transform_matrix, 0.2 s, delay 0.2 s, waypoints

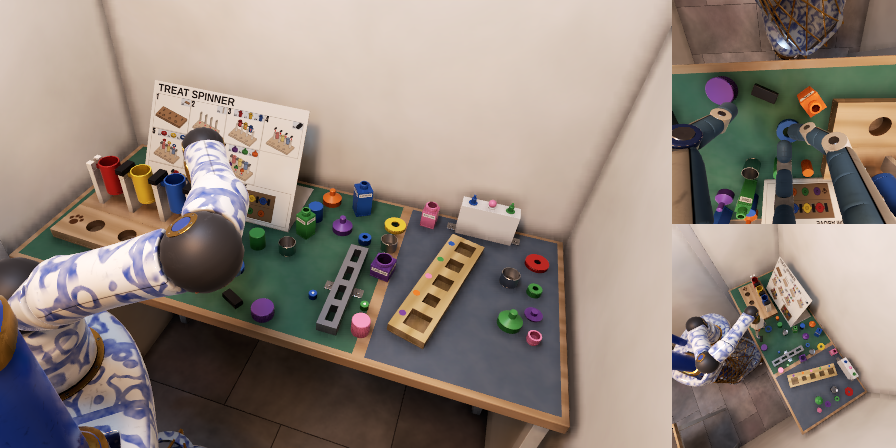R 221 -311 112, 1 0 -100, 95 31 1, 46, tips 0 -65 147, 12 7 147, -12 7 147. Base. Camera -538 -232 838, 69 -31 -66, -37 -93 5
matrix: -0.307 0.952 0.010 0.221 0.952 0.307 0.000 -0.311 -0.004 0.010 -1.000 0.112; gripper: 0.046; thumb: 0.000 -0.065 0.147; index: 0.012 0.007 0.147; middle: -0.012 0.007 0.147
base: 0.000 0.000 0.000

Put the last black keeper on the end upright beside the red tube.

matrix: -0.395 0.919 0.003 0.202 0.919 0.395 0.005 -0.312 0.003 0.004 -1.000 0.065
